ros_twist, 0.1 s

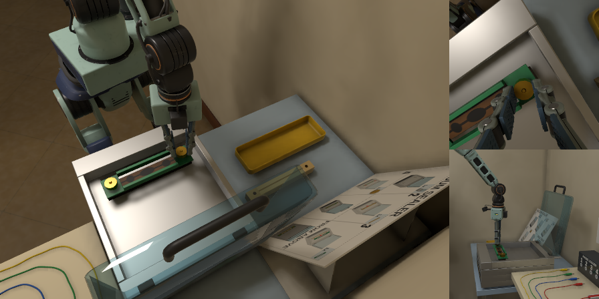R 414 -21 170, -1 0 -100, 47 88 0, 25. Base. Camera 820 -252 805, -43 39 -81, 63 77 4

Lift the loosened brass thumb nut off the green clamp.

twist: {linear: {x: 0.002, y: 0.003, z: 0.000}, angular: {x: 0.00, y: -0.02, z: 2.25}}
gripper: {position: 0.000}
cmd_vel: {linear: {x: 0.000, y: 0.000}, angular: {z: 0.00}}
